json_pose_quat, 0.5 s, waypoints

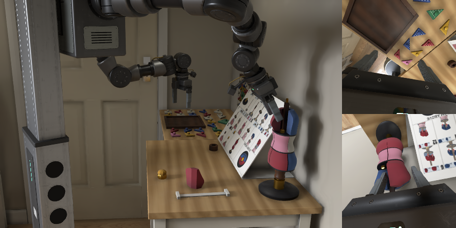R 473 -539 257, 45 -24 -86, 48 88 1, 65. L 571 134 141, 0 0 -100, 0 -100 0, 110. Base. Camera -397 -1294 556, 52 81 -26, 84 -53 1
{"right": {"position": [0.473, -0.539, 0.257], "rotation": [0.254, 0.241, 0.935, -0.061], "gripper": 0.065}, "left": {"position": [0.571, 0.134, 0.141], "rotation": [0.001, 1.000, 0.000, 0.000], "gripper": 0.110}, "base": [0.000, 0.000, 0.000]}

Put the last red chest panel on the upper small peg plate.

{"right": {"position": [0.408, -0.492, 0.264], "rotation": [0.203, 0.196, 0.953, -0.107], "gripper": 0.081}}
